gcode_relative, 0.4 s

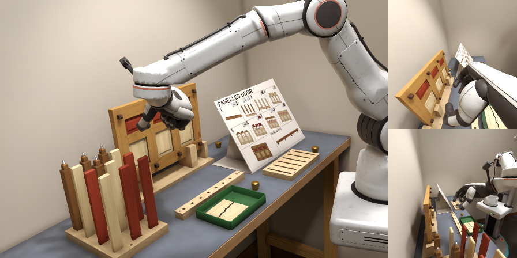R 685 111 290, 64 -28 -71, -37 -93 2, 34, tips 21 28 161, 22 105 162, 8 62 105, -14 57 94, -31 56 85. Base. Camera 99 1050 610, 42 -85 -30, -91 -41 -11

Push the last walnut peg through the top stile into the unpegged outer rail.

G91 G1 X-0.2 Y0.4 Z-0.1 A0.0 B0.0 C0.0 S33.5
